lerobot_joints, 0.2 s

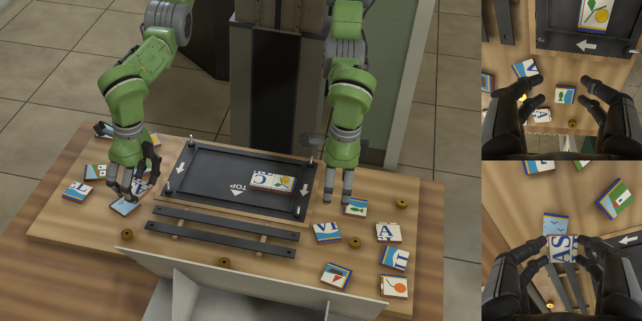R joints -6 5 55 43 134 128 -26, 567 -147 83, 2 0 -100, -97 23 -2, 45, tips 18 -30 146, 18 31 146, -18 31 146, -18 -30 146. L joints 10 -8 37 90 105 165 102, 449 263 86, 0 0 -100, -99 -13 0, 57, tips 18 36 146, 18 -37 146, -18 -36 146, -18 36 146. Torso joints 797. Base. Camera 1417 334 1004, -72 -21 -66, -29 96 1
{"right_j1.pos": -6.1, "right_j2.pos": 4.9, "right_j3.pos": 54.8, "right_j4.pos": 43.3, "right_j5.pos": 134.3, "right_j6.pos": 127.7, "right_j7.pos": -26.2, "right_grip.pos": 35, "right_thumb_x.pos": 18.4, "right_thumb_y.pos": -29.5, "right_thumb_z.pos": 146.1, "right_index_x.pos": 18.4, "right_index_y.pos": 31.2, "right_index_z.pos": 146.0, "right_middle_x.pos": -18.4, "right_middle_y.pos": 30.6, "right_middle_z.pos": 146.0, "right_ring_x.pos": -18.4, "right_ring_y.pos": -30.1, "right_ring_z.pos": 146.0, "left_j1.pos": 10.2, "left_j2.pos": -8.3, "left_j3.pos": 36.6, "left_j4.pos": 89.8, "left_j5.pos": 105.0, "left_j6.pos": 164.9, "left_j7.pos": 102.0, "left_grip.pos": 45, "left_thumb_x.pos": 18.4, "left_thumb_y.pos": 36.2, "left_thumb_z.pos": 146.0, "left_index_x.pos": 18.4, "left_index_y.pos": -36.5, "left_index_z.pos": 146.1, "left_middle_x.pos": -18.4, "left_middle_y.pos": -35.7, "left_middle_z.pos": 146.1, "left_ring_x.pos": -18.4, "left_ring_y.pos": 36.0, "left_ring_z.pos": 146.1, "t1.pos": 797.0, "forward.pos": 0.0, "left.pos": 0.0, "turn_left.pos": 0.0}

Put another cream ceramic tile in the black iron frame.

{"right_j1.pos": -12.7, "right_j2.pos": -2.6, "right_j3.pos": 60.1, "right_j4.pos": 47.1, "right_j5.pos": 131.3, "right_j6.pos": 132.3, "right_j7.pos": -26.6, "right_grip.pos": 24, "right_thumb_x.pos": 18.4, "right_thumb_y.pos": -18.4, "right_thumb_z.pos": 143.1, "right_index_x.pos": 18.4, "right_index_y.pos": 15.2, "right_index_z.pos": 142.0, "right_middle_x.pos": -18.4, "right_middle_y.pos": 14.6, "right_middle_z.pos": 142.0, "right_ring_x.pos": -18.4, "right_ring_y.pos": -14.1, "right_ring_z.pos": 142.0, "left_j1.pos": 17.2, "left_j2.pos": 0.2, "left_j3.pos": 29.2, "left_j4.pos": 87.5, "left_j5.pos": 109.7, "left_j6.pos": 159.4, "left_j7.pos": 102.4, "left_grip.pos": 45, "left_thumb_x.pos": 18.4, "left_thumb_y.pos": 36.2, "left_thumb_z.pos": 147.0, "left_index_x.pos": 18.4, "left_index_y.pos": -36.8, "left_index_z.pos": 146.2, "left_middle_x.pos": -18.4, "left_middle_y.pos": -36.1, "left_middle_z.pos": 146.2, "left_ring_x.pos": -18.4, "left_ring_y.pos": 36.3, "left_ring_z.pos": 146.2, "t1.pos": 797.0, "forward.pos": 0.1, "left.pos": -0.1, "turn_left.pos": 0.0}
